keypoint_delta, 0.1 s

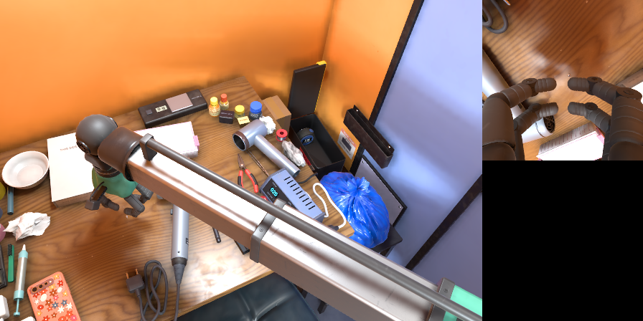R -251 820 486, 0 100 0, -94 0 33, 13, tips 18 -14 131, 18 14 130, -18 14 130, -18 -14 130. Camera 1236, 1 80 60, 100 -1 0

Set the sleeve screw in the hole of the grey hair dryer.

R494501513505499499497499502t500501499i500500500m500500500r500499500
